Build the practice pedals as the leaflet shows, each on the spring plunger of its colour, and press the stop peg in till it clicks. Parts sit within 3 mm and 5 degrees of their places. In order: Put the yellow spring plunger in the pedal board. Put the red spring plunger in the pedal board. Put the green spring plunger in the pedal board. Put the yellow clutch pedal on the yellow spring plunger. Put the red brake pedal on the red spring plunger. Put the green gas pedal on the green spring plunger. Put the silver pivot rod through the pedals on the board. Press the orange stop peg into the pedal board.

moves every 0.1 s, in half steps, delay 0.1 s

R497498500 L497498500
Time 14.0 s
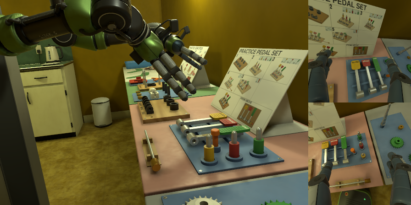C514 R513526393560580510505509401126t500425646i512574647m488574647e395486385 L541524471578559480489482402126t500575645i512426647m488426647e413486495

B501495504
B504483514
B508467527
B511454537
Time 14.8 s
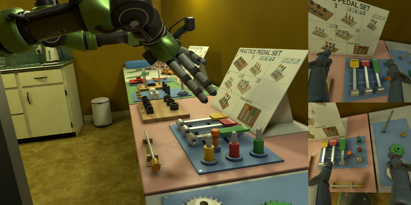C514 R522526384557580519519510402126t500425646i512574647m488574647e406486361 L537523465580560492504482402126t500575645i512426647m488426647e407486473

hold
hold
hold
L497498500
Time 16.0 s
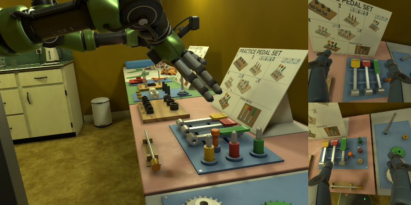C514 R522526387557580520521509403126t500425646i512574647m488574647e407486360 L537524468580559493505481402126t500575645i512426647m488426647e407486471

R503496467498506496500t500502500i500498500m500498500 L494500472503506503500t500497500i500503500m500503500
R508490436497514492500t500511500i500489500m500489500 L490502444506514506500t500489500i500511500m500511500
R513486402495522487500t500512500i500488500m500488500 L484506410509522508500t500488500i500512500m500512500
R517482384494528486500t500511500i500489500m500489500 L479508392512528511500t500489500i500511500m500511500
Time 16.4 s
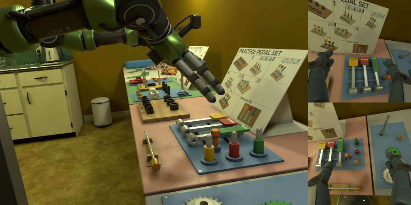C514 R524525378561578515515507401114t500434646i512565647m488565647e406486359 L536524460578562490500484401114t500566646i512435647m488435647e407486471

R518482371494530486500t500510499i500490499m500490499 L477508379513530512500t500489500i500511500m500511500
R521482365494532483500t500511500i500489500m500489500 L479508375513532512500t500489500i500511500m500511500
R521482365494532483500t500511500i500489500m500489500 L480508373513532512500t500489500i500511500m500511500
R521482368491530483500t500512500i500488500m500488500 L479510375512532514500t500489500i500511500m500511500
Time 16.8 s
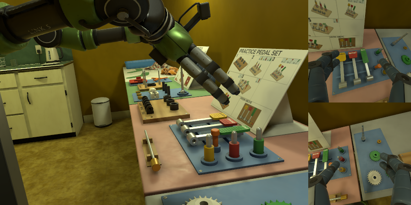C514 R528522355570572501498504400089t500446646i512552647m488552647e405486358 L532526439571568482483491402089t500554646i512448647m488448647e410486470

R518482379493528485500t500511500i500489500m500489500 L477510373513532515500t500489500i500511500m500511500
R516484394494526486500t500511500i500489500m500489500 L479510375513532515500t500489500i500511500m500511500
R511488416496520490500t500503500i500497500m500497500 L477508376512532514500t500497500i500503500m500503500
R508492439496516493500t500513498i500490499m500490499 L477508379512532514500t500487498i500510499m500510499
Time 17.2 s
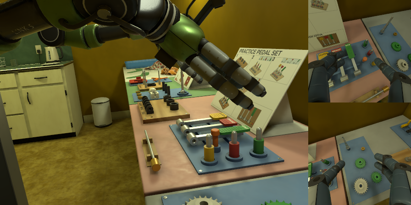C514 R531519335574566488483501402066t500458646i512541647m488541647e406486357 L529528417560576475465497406066t500542646i512459647m488459647e417485467

R503494467t500502500i500498500m500498500 L480506390510528512500t500498500i500502500m500502500
Rt500512498i500490499m500490499 L484506404510526510500t500488498i500509499m500509499
Rt500498500i500501500m500501500 L486504428507520507500t500503500i500499500m500499500
Rt500498500i500501500m500501500 L489502448503514506500
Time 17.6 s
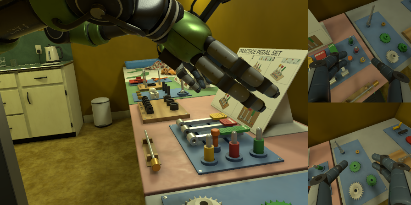C514 R532519331575565484479500402051t500466645i512534646m488534646e407486356 L526530399552581472451500413052t500534645i512465646m488465646e425483461

Rt500495501 L492500470502508504500
R499498501
hold
hold
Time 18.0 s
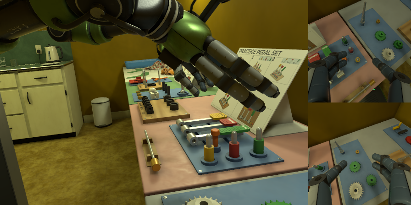C514 R532519331575565484479500402059t500461645i512537646m488537646e407486356 L525530395549582470448500414060t500539645i512462646m488462646e427482460

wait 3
R496496502 L497498503
hold
hold
R497498503 L497498503
hold
hold
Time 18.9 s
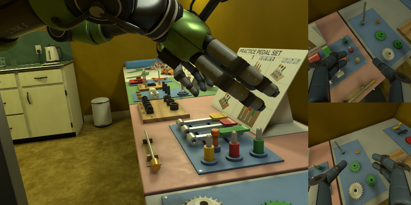C514 R532518331575565484479500402059t500461645i512537646m488537646e407486356 L525530396549582470448500414060t500539645i512462646m488462646e427482460

R499502501 L499500501
R499510501e500512500 L499510501e501512499
R497526500e500528500 L497526500e501528499
R497542500e500544500 L497544500e501544499
R497556500e500552500 L497556500e501550499
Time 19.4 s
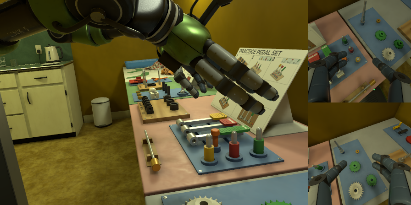C514 R532521331575565484479500402059t500461645i512537646m488537646e407490356 L525533395549582470448500414060t500539645i512462646m488462646e427486460

R499562501e500552500 L499562501e503552500
R499558501e500552500 L499558501e503552500
R499552501e500552500 L499554501e501552499
R499548501e500552500 L499550501e501552499
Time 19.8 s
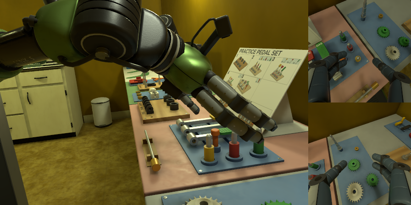C514 R532532331575565484479500402059t500461645i512537646m488537646e407499356 L525543395549582470448500414060t500539645i512462646m488462646e427495460

R499548501e500552500 L499548501e501552499
R499552501e500552500 L499550501e501552499
R499550501e500552500 L499550501e500552500
R499550501e500552500 L497550500e500552500
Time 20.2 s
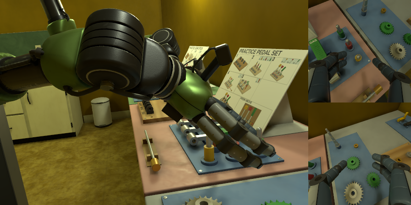C514 R532541331575565484479500402059t500461645i512537646m488537646e407508356 L525552395549582470448500414060t500539645i512462646m488462646e427504460

R499550501e500552500 L497550500e500552500
R499550501e500552500 L496550502e500552500
R497544500e500552500 L497544503e500552500
R497530500e500546500 L499532501e501546499
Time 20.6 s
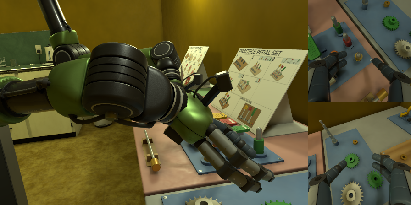C514 R532550331575565484479500402059t500461645i512537646m488537646e407517356 L525561395549582470448500414060t500539645i512462646m488462646e427513460

hold
hold
hold
hold
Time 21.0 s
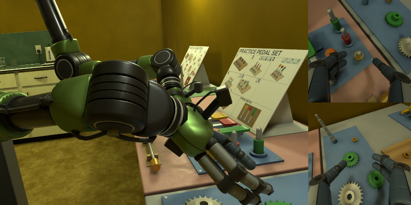C514 R532552331575565484479500402059t500461645i512537646m488537646e407520356 L525564395549582470448500414060t500539645i512462646m488462646e427517460

hold
L511520494t500494500i500506500m500506500
L522538491t500488500i500512500m500512500
L521538490i500512500m500512500
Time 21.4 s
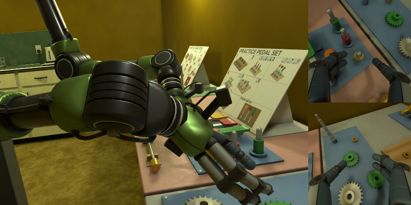C514 R532553331575565484479500402059t500461645i512537646m488537646e407520356 L527567395549582470448500414052t500535645i512466647m488466647e429516459

Lt500488500i500512500m500512500
Lt500489500i500512500m500512500
Lt500489500i500512500m500512500
R497498503 Lt500495500i500504500m500504500
